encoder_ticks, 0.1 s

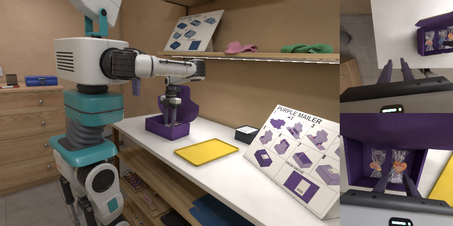R joints 88 19 -105 86 89 -74 68, 476 -67 71, -1 0 -100, -1 -100 0, 49. L joints 103 49 -100 103 99 -89 52, 460 240 210, 0 0 -100, 0 -100 0, 30. Torso joints 403. Base. Camera -373 -859 459, 71 66 -26, 69 -72 5
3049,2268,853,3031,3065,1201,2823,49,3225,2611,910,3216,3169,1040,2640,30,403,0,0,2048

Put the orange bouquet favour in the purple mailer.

3004,2259,830,3005,3029,1246,2818,45,3223,2612,909,3216,3168,1042,2640,30,405,0,0,2048
